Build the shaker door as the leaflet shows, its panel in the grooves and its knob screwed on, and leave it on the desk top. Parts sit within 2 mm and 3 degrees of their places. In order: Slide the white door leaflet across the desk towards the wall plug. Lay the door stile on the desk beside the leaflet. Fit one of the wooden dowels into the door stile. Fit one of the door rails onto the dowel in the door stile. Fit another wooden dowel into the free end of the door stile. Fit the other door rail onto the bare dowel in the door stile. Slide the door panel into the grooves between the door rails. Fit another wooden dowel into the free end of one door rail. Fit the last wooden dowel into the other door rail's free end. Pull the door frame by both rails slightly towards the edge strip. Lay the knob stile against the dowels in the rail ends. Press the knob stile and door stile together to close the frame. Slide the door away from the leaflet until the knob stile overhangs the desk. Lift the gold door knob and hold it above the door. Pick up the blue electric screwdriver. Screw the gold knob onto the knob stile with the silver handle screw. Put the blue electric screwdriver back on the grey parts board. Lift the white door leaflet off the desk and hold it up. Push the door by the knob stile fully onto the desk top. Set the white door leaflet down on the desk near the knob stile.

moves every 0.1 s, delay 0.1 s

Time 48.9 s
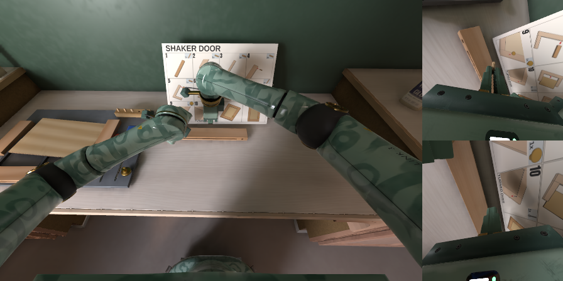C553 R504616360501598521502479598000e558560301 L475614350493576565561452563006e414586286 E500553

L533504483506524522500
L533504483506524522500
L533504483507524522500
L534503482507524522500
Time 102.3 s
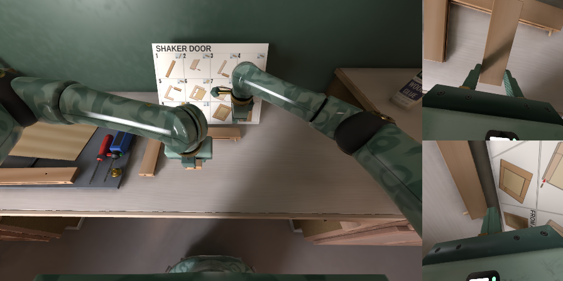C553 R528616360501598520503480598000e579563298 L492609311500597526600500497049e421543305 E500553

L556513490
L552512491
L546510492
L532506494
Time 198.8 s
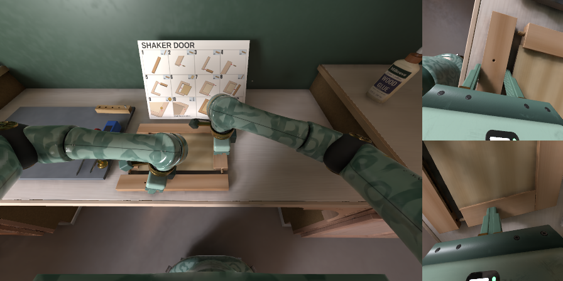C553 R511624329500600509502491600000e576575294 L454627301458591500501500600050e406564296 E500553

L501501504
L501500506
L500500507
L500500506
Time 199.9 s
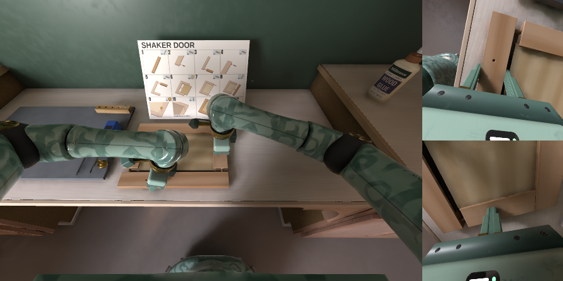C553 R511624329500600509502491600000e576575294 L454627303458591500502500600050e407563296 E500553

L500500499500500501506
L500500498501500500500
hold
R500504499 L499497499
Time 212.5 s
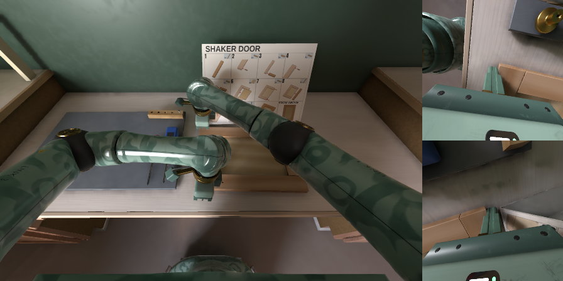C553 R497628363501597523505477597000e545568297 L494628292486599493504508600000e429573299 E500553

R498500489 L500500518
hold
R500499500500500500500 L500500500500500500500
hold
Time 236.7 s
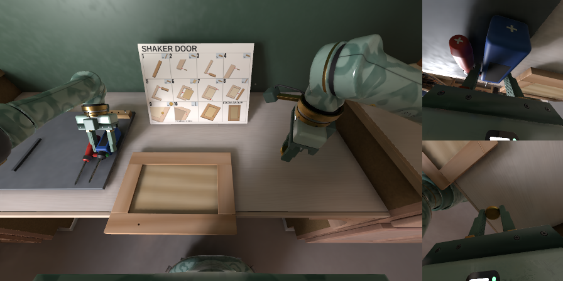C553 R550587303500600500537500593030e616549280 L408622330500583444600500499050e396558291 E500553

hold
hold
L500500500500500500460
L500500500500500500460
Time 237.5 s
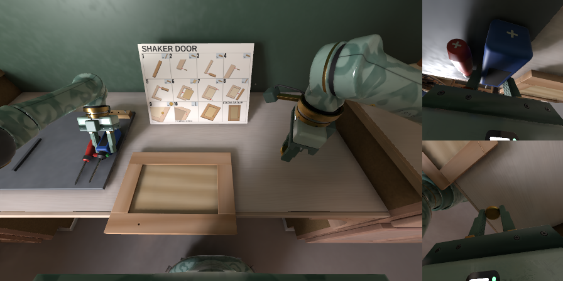C553 R550587303500600500537500593030e616549280 L408623330499583444600500499042e397559291 E500553

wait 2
L500488500
L500476499
L500466500
L500462500
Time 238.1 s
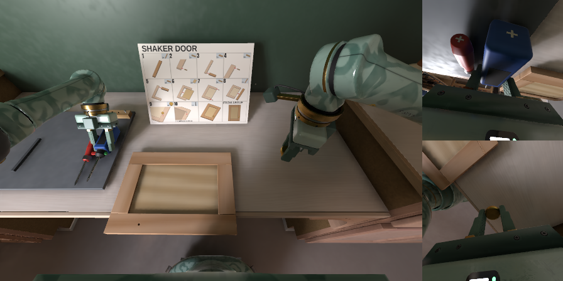C553 R550587303500600500537500593030e616549280 L408619330499583444600500499042e396556291 E500553

L500457500e493464502
L500453501501500501500e494456501
L500456505504499504500e497459500
L500464511508497507500e499470500
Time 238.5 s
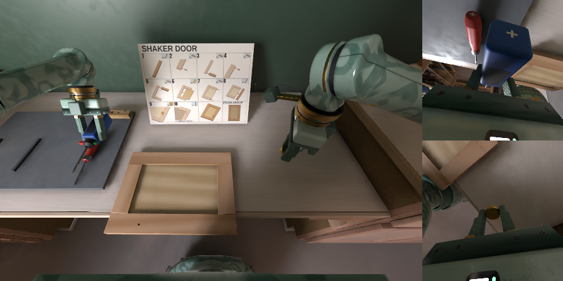C553 R550587303500600500537500593030e616549280 L408602330499583444600501499042e392543291 E500553

L499476520514495512500
L499485529519493516500
L500490534524493516500
L501491537528494514500
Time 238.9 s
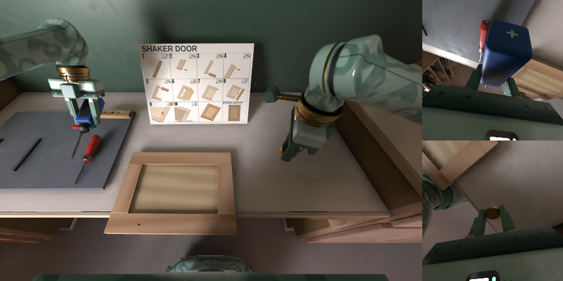C553 R550587303500600500537500593030e616549280 L408592338488591460599516507042e392534291 E500553

L501491537531495510500
L501490537532496507500
L501490537533499505500
L502489536533501504500
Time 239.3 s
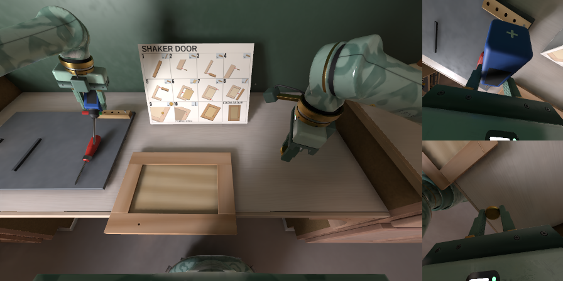C553 R550587303500600500537500593030e616549280 L408589353476597498594524523042e390535289 E500553

L502489535533503502500
L503488534533504501500
L503487533532506500500
L504486532532508500500
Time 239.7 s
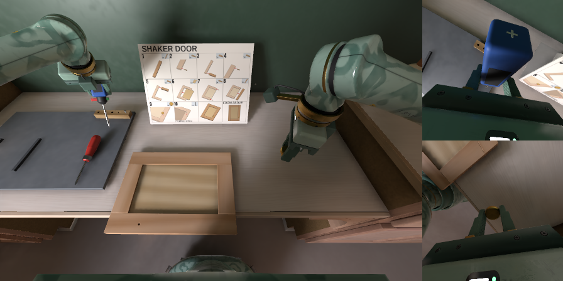C553 R550587303500600500537500593030e616549280 L409585368474587542595514529042e384540284 E500553

L504487529529509500500
L503488524525509500500
L502491516518507500500
L502493509512505500500
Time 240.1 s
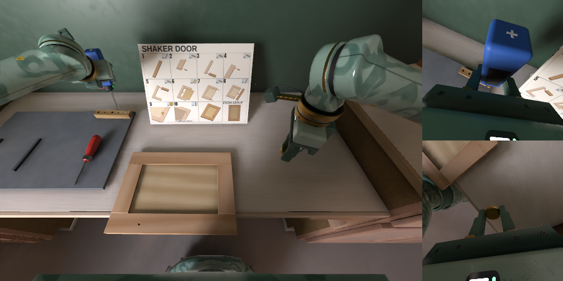C553 R550587303500600500537500593030e616549280 L411581380482564574598502522042e380545279 E500553

hold
hold
hold
hold
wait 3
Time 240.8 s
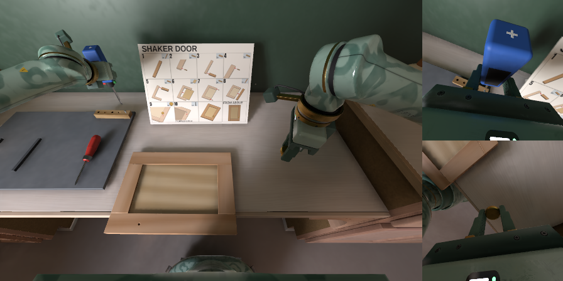C553 R550587303500600500537500593030e616549280 L412579383485556581598500518042e379546278 E500553

L501503499
L501507498
L500509497
L500508497
L500507498
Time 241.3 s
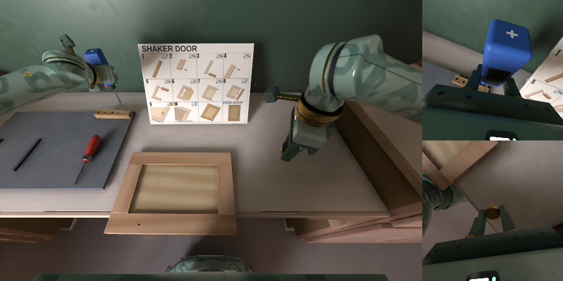C553 R550587303500600500537500593030e616549280 L412583382485556581598500518042e379548277 E500553

L500506499
L500503499
hold
hold
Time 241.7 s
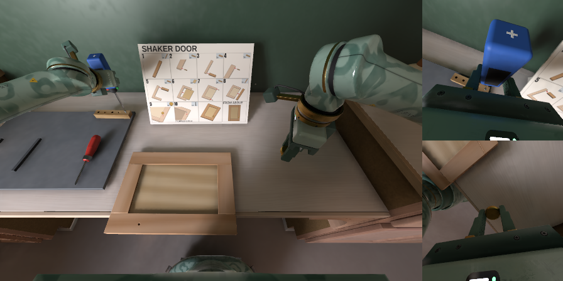C553 R550587303500600500537500593030e616549280 L412585382485556581598500518042e379549277 E500553

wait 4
L500497499
hold
L500498499
hold
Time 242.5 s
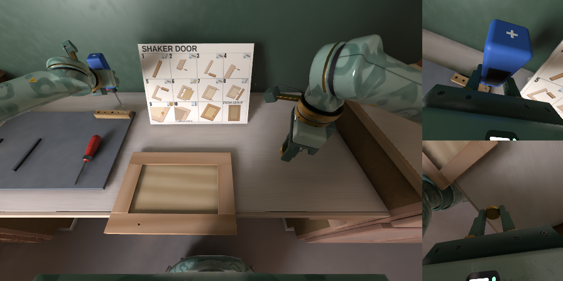C553 R550587303500600500537500593030e616549280 L412585382485556581598500518042e379549277 E500553

hold
L500501499
L500503499
L501504499
L501504499
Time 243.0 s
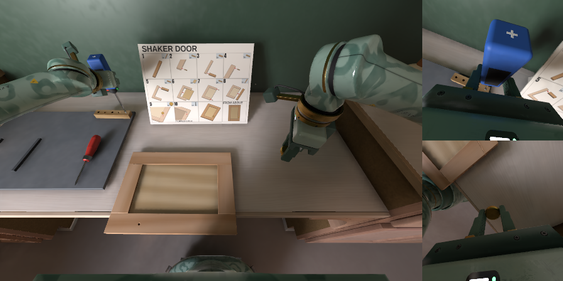C553 R550587303500600500537500593030e616549280 L412586382485556581598500518042e379549277 E500553

hold
hold
hold
L500503499
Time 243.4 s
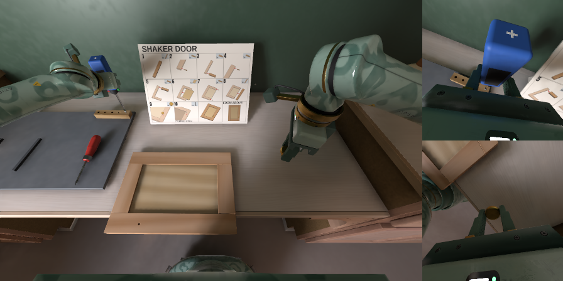C553 R550587303500600500537500593030e616549280 L412586382485556582598500518042e379550278 E500553

L500504499
hold
hold
hold
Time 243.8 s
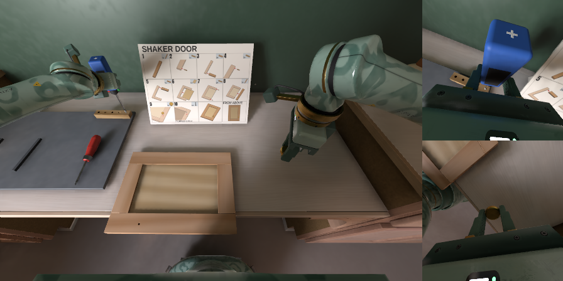C553 R550587303500600500537500593030e616549280 L412587382485556582598500518042e379550278 E500553

hold
hold
hold
hold
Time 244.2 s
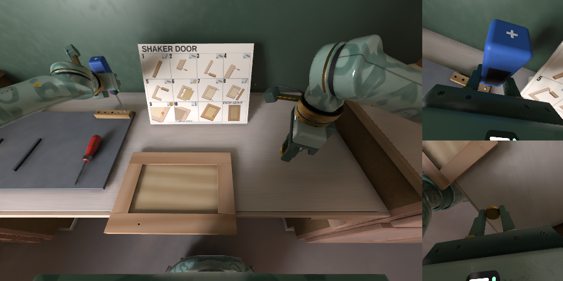C553 R550587303500600500537500593030e616549280 L412587382485556582598500518042e379550278 E500553

hold
L500495500
L500488500
L500481500
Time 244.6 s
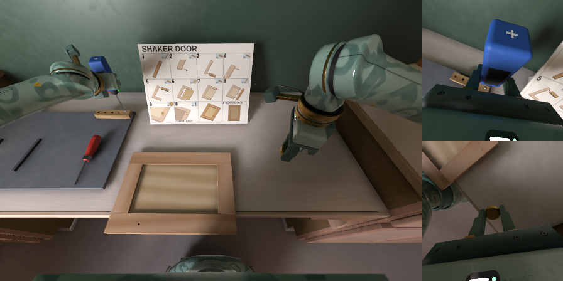C553 R550587303500600500537500593030e616549280 L412586382485556581598500518042e379549277 E500553

L500480498
L500487498
hold
L500498500
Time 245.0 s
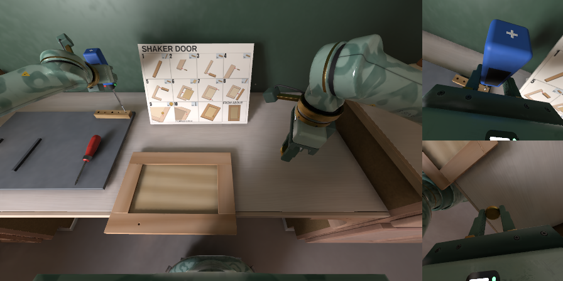C553 R550587303500600500537500593030e616549280 L412581382485556581598500518042e379547277 E500553

hold
hold
hold
R479494509500497500500 L501487499
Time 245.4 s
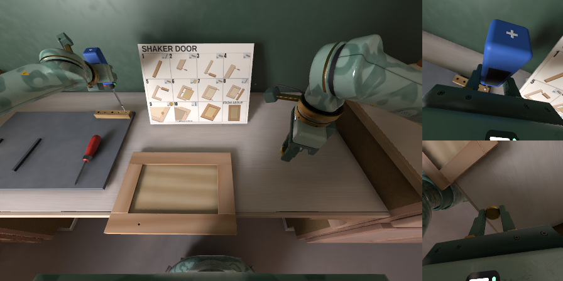C553 R550587303500600500537500593030e616549280 L412580382485556581598500518042e379547277 E500553

R458488519500493500500 L502476496
R447485524500492500500e449493538 L507474486501501500500
R447485523500492500500e447494533 L513479474501502500500
R448484523501492501500e447493527 L520482464500503500500
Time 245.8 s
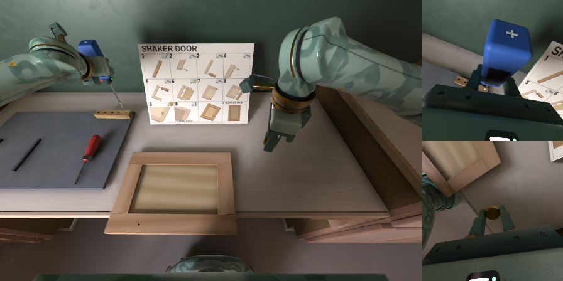C553 R537583309501600499530501596030e604546291 L413574380486556582599500517042e378545276 E500553

R447484523501492501500e447491522 L524484458500503500500
R447485523501492501500e445492518 L526486455500504500500
R447486523501492501500e444493514 L526488455500504500500
R447485524501492501500e443492509 L526488456500504500500
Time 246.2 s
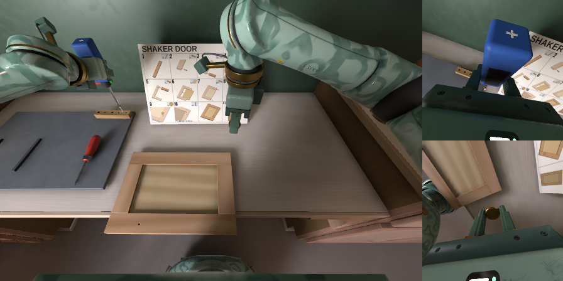C553 R515578320501600499519501598030e582543301 L422567364489555583599500513042e373542270 E500553

R447484524501492501500e440492505 L524488458500504500500
R447484523501492501500e439488500 L516491472
R451486522501492501500e441485496
R468491514e463489495 L501499499
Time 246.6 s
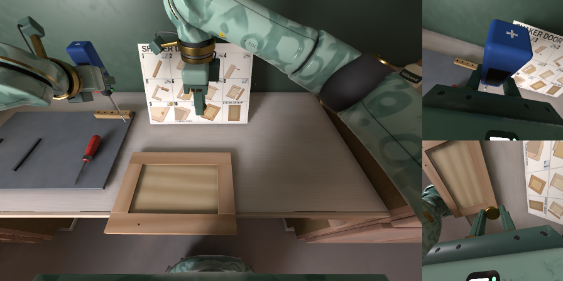C553 R494571330501600499507501600030e557538304 L430563348493555583600500508042e371540267 E500553

R488496505
L501498498500500500500
hold
R500500500500499500500
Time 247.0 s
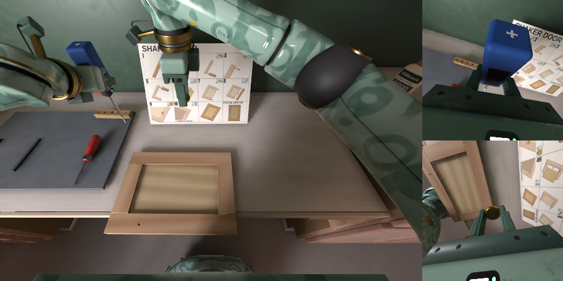C553 R486569334500600500503500600030e547535303 L430563347493556583600500508042e371540267 E500553

hold
hold
hold
B496502500
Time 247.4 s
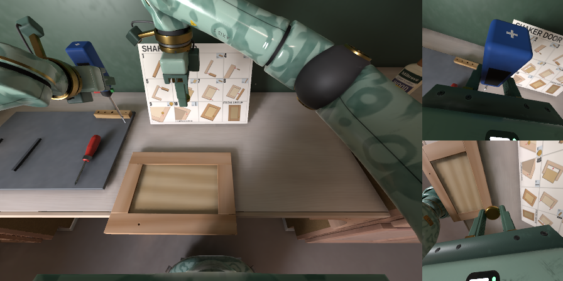C553 R486569334500600500502500600030e547535303 L430563347493556583600500508042e371540267 E500553

B488506500
L500498498 B479511500
B471515500
B463518499
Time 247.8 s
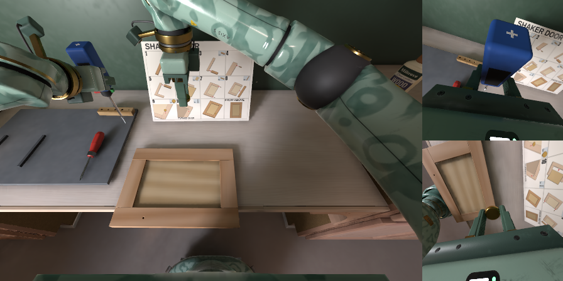C553 R486569334500600500502500600030e547535303 L430563347493556583600500508042e371540266 E500553

B457521499
B453524499
B450526500
B447526500
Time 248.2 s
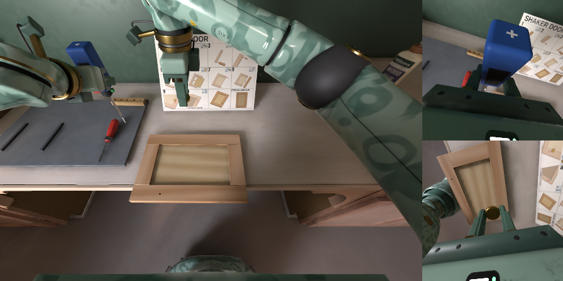C553 R486569334500600500502500600030e547535303 L430563347493556583600500508042e371540267 E500553

B447526499
B448526499
B451525499
B455523500
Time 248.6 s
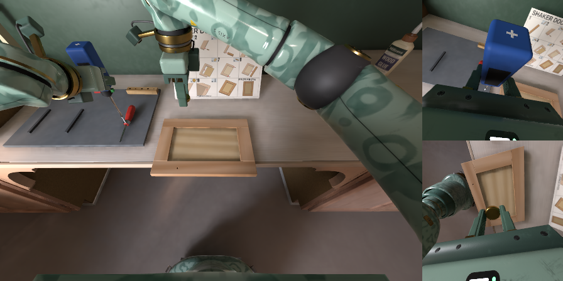C553 R486569334500600500502500600030e549535306 L430563347493556583600500508042e372540269 E500553

B461520500
B468516500
B476512499
B484508500
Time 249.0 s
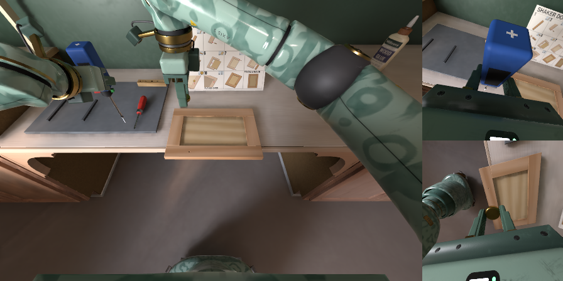C553 R486569334500600500502500600030e548536305 L430563347494556583600500508042e372540268 E500553

B492504500
hold
hold
hold
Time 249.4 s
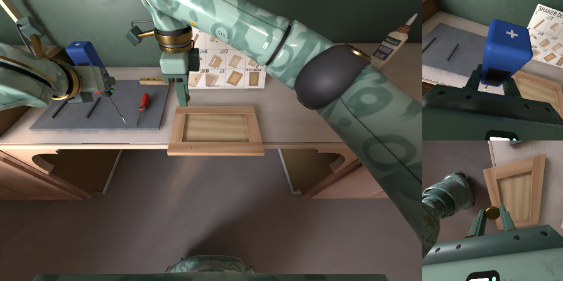C553 R486569334500600500502500600030e547535303 L430563347493556583600500508042e371540267 E500553

hold
hold
hold
hold
L501509504500500486500
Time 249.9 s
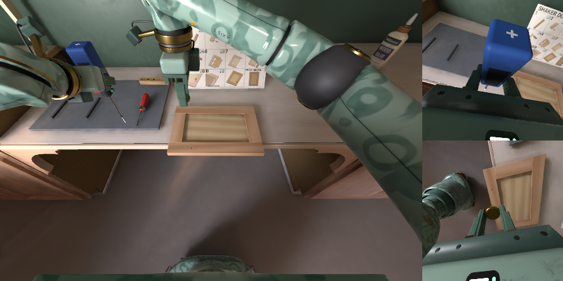C553 R486569334500600500502500600030e547535303 L430563347493556583600500508042e371540267 E500553

L502519509499500472500
L501524511499500466500
L502521510499500465500
L503519508498500465500
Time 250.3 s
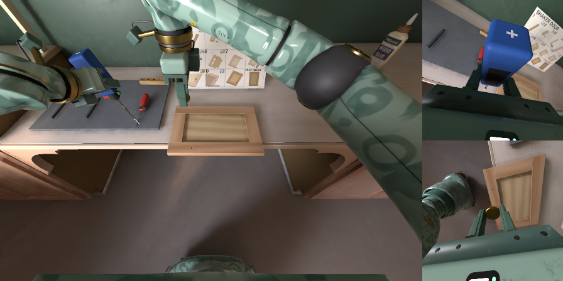C553 R486569334500600500502500600030e548535303 L431570351511557581595470509042e369543261 E500553

L503517506497500465500
L504515503496500465500
L505514501495501465500
L507513499494502465500
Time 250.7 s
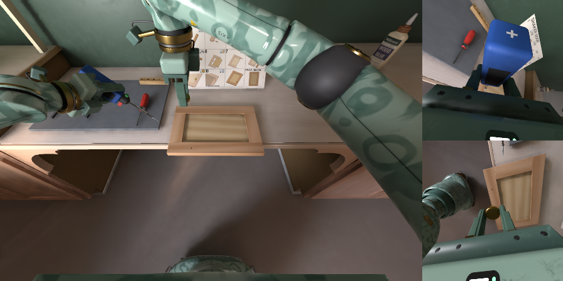C553 R486569334500600500502500600030e547535303 L433578354541548578565425512042e366546254 E500553

L508511497494502467500
L505507497495501474500
L503503497496501483500
L503502497497501487500
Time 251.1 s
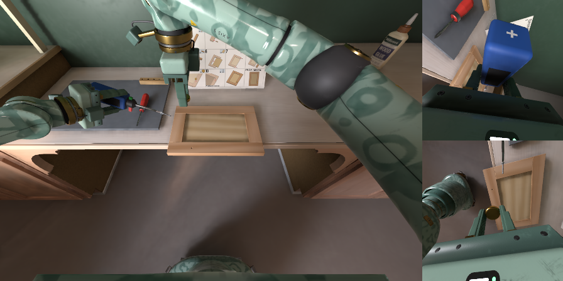C553 R486569334500600500502500600030e547535303 L435582353558535573532407519042e366547253 E500553

L504502496497502488500
L503502496498501488500
L505503495497502484500
L508504492495503478500
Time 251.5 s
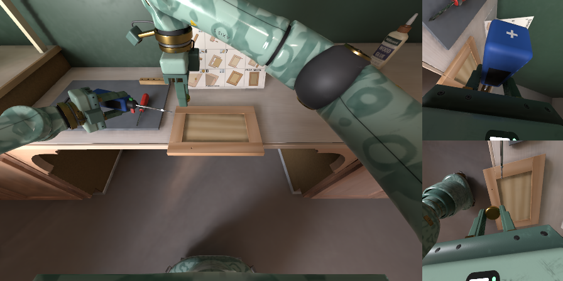C553 R486569334500600500502500600030e547535303 L436584352565527571515404523042e366554251 E500553

L509505488493504474500
L509505485491505471500e516547484
L510506481490507469500e522552482
L511507477489508468500e527552479
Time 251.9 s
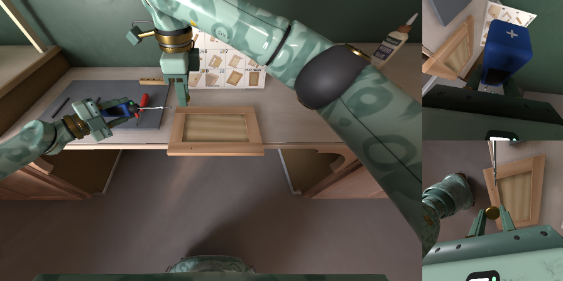C553 R486569334500600500502500600030e547535303 L440586348575510565483407534042e371571246 E500553

L512508474488509469500e531550478
L512508470488510469500e536548476
L512509467487511470500e542546475
L512509464487513471500e548543474
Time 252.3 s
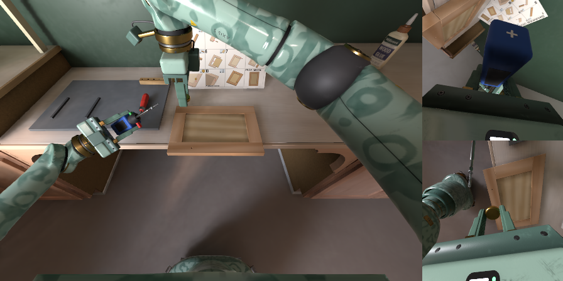C553 R486569334500600500502500600030e547535303 L443590337582485556451431553042e383591236 E500553

L513509462486514471500e553539474
L512510460486515471500e558534474
L511509458486516472500e565530475
L509508456486517473500e575525478
